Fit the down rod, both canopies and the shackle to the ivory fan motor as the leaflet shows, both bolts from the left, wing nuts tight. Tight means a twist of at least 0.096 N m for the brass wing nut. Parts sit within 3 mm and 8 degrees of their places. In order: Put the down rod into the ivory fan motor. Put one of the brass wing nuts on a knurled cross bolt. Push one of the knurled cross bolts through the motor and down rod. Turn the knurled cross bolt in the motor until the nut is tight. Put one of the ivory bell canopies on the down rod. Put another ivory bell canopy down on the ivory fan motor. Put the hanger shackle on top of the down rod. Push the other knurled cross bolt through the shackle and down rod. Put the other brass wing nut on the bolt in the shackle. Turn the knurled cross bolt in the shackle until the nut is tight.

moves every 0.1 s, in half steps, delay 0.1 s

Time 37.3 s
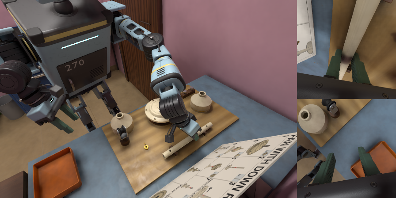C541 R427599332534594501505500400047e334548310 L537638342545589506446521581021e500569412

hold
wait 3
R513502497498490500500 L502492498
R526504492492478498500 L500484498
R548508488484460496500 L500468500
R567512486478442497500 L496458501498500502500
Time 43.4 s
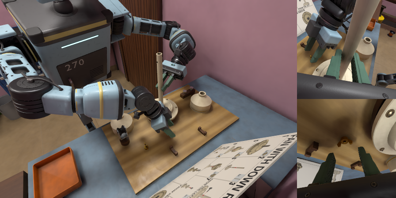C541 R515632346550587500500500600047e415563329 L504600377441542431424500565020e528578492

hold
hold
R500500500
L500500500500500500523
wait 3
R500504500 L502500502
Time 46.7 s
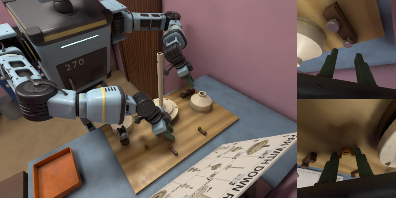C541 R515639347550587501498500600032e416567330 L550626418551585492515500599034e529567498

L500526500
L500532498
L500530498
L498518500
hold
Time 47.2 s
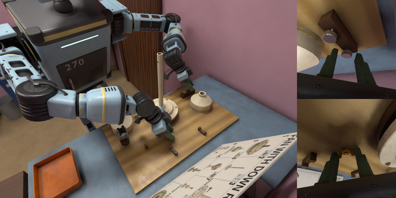C541 R515639347550587501498500600032e416567330 L550633418551586492514500599034e528569497

L500500500
L500500500500500500465
hold
hold
hold
hold
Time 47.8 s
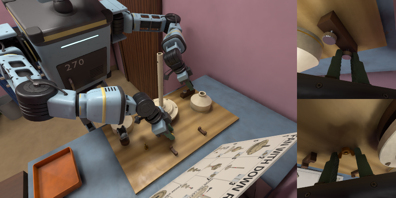C541 R515639347550587501498500600032e416567330 L550633418551585492514500599018e528569497

hold
R500492498 L500492500
R500482498 L502482500
R503462497504504499500 L500468500
R503446497509510498500 L498458498e503478503
R504430493517522496500 L496454491494498507500
R504420491528532494500 L496458483488496518500
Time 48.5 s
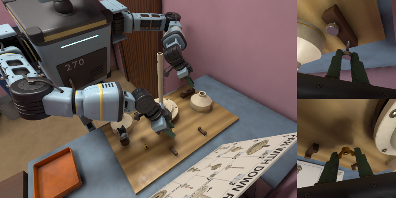C541 R515632346550586501502497600032e415563329 L550627417551585492515501599018e529567498

R502416490538542494500 L488474471480490532500
R498416491544548494500 L478490460473486545500
R495414495548550494500 L468502452469484555500
R491414496548548494500 L462504450470482559500
R482416500550548497500 L458506452473480564500
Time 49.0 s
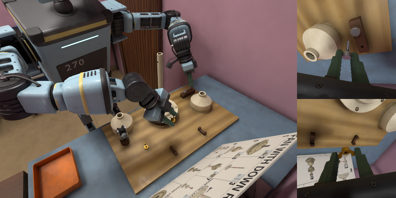C541 R515609344557581510538463585032e408556323 L546621409523595478501522597018e529565498

R472420506551546499500e457468474 L455506453477480565500
R462428512551544499500e449474470 L453502455481480565500
R452442520553544502500e443484469 L450500458485482566500
R444468530554544504500 L447500461489486569500
R444484539554542504500 L450490460492486570500
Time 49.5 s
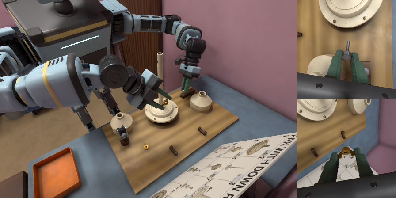C541 R506590346565573520565433536032e396550315 L533623397472587460466530589018e529570493

R449518544556540504500 L448492466497488569500e498530463
R457540546558540507500 L448490468500492566500
R469558548558538507500 L451488473500494553500
R479570549559538509500 L458492478502498537500
R488570544559536511500 L471494485501500521500
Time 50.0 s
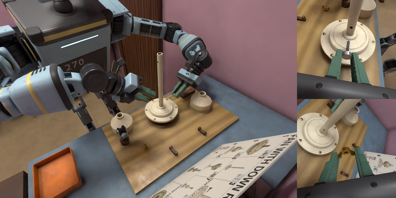C541 R494595358571563530570434474032e384556310 L520620388433557453446505584018e529579485

R495572542559534511500 L482498490
R501572539559532511500 L491500496
R508568537555530512500
R513554532545522510500
R517538526531516507500
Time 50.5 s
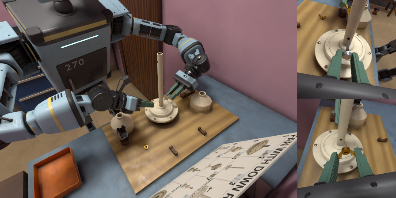C541 R493614369576553539559469426032e383579313 L515619385428551453446500584018e528581482

R516520518518508504500
R514508511
hold
hold
R500500498
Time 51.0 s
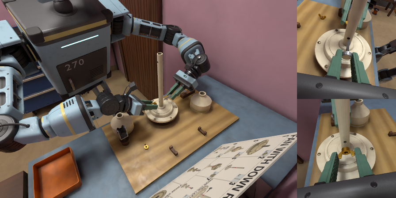C541 R497619374577549541555484418032e385587317 L515619385428551453446500584018e528581483

hold
hold
L497498497500500502500
L493498494497500503500
L491498494
L493498494
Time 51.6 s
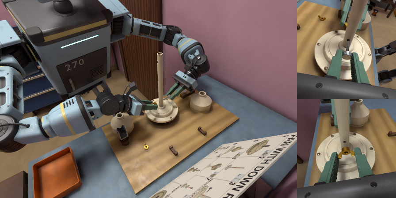C541 R497619373577549541555483418032e385587317 L514619385427549453446500584018e528581482

L493498494
L493500496
L491500496
L491500494
L491500494
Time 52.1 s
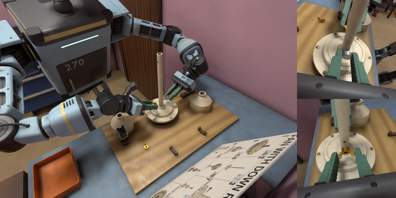C541 R497619373577549541555483418032e385587317 L512619383427549453445500584018e528582482

L491500494
L491500494
L491500494
L491500494
L491500494
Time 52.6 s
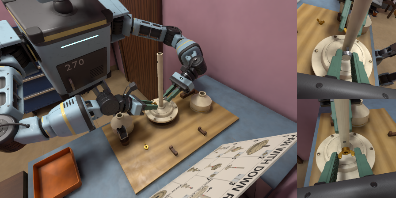C541 R497619373577549541555483418032e385587317 L510619382427549453446500584018e528582481

L489500493
L491500494
L491500494
L493500494
hold
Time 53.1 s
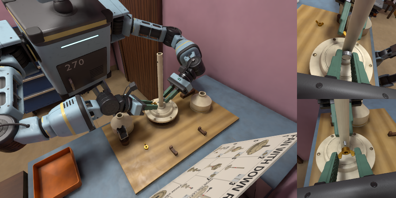C541 R497619373577549541555483418032e385587317 L507619380427549453446500584018e528582480

L498500500
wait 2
R502500500
R505500503502502498500
R509498504e506502501
R507498504e508498502
R507498506e508500502
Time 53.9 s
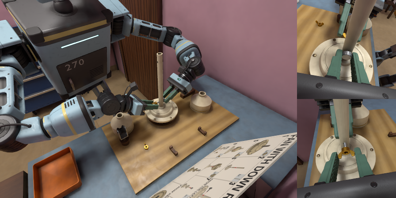C541 R498619374577548541554484417032e386588317 L507619380427549453445500584018e528583480

R507500506e507502504
R507502506e507502504
R507500506e507500504
hold
R502500500
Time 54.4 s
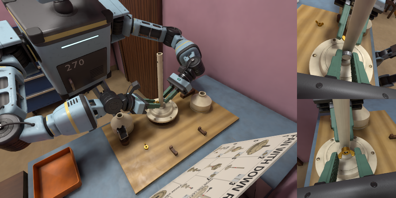C541 R500619375577548541554484417032e388588318 L507619380427549453446500584018e528583480

hold
hold
R502500502500506500500 L498500498503504503500
R502500502502512502500 L498500498500510502500
R500500502516508510500 L498500498476508488500e500500510
R500502502531504517500 L498500498451502473500
